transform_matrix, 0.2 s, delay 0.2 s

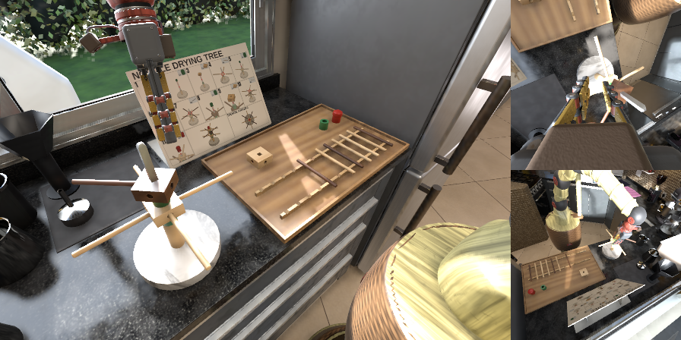R 563 295 259, -34 8 -94, -91 21 35, 28. Camera 115 404 536, 61 -43 -67, -58 -81 -1
matrix: -0.221 -0.914 -0.340 0.563 -0.975 0.207 0.080 0.295 -0.003 0.349 -0.937 0.259; gripper: 0.028

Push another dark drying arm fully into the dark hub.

matrix: 0.323 -0.900 -0.292 0.543 -0.947 -0.306 -0.103 0.186 0.004 0.309 -0.951 0.223
